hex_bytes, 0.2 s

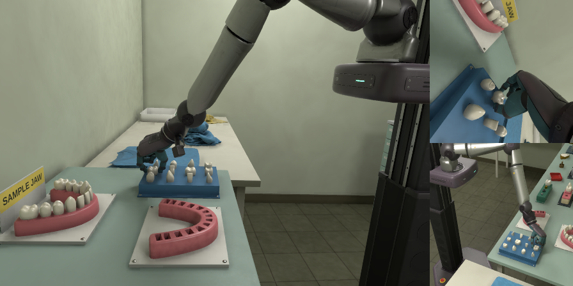R -174 303 849, -3 87 50, -100 0 -5, 15, tips 15 26 125, 15 69 126, 6 43 75, -10 40 66, -21 39 60. Base. Camera 352, 1 24 97, 100 -4 0

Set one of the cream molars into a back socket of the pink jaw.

7CF8007B9800800800FFF80C87A7DD81278A7DE8017FF7D88008007D98038007DE800800800
